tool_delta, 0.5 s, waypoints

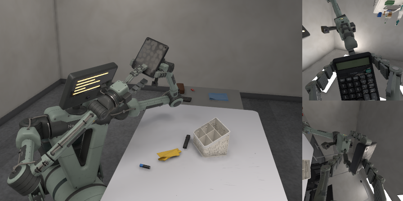R -24 369 1228, 64 -34 69, 1 -89 -45, 68. L -21 342 1230, -40 -20 -89, 85 28 -45, 103. Camera 789, 1 36 93, 100 -2 0

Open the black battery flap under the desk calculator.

R496504472502500500498 L494500500500498500491
